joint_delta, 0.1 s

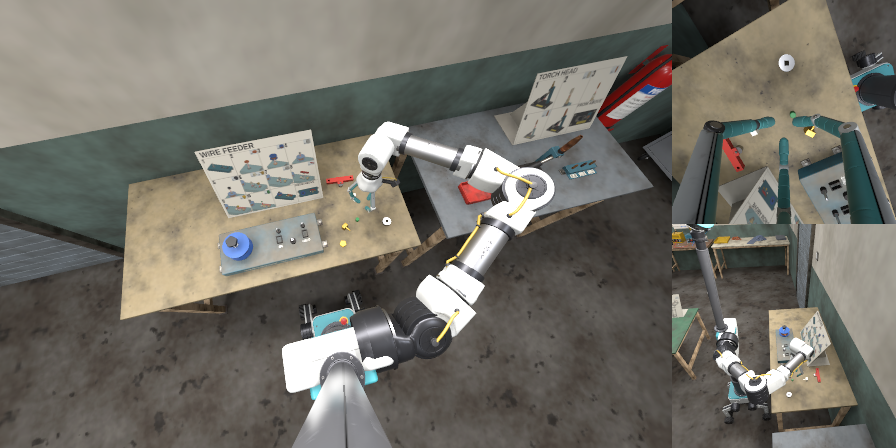R joints 125 54 -119 106 -75 82 103, 492 -224 134, -1 0 -100, -56 83 0, 31, tips 0 -22 198, 19 11 198, -19 11 198. Torso joints 277. Base. Camera 117 -23 976, 35 -8 -93, -24 -97 0

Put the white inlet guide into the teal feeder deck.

R427437505399484452189496t500500500i500500500m501500500 T498 B500500500
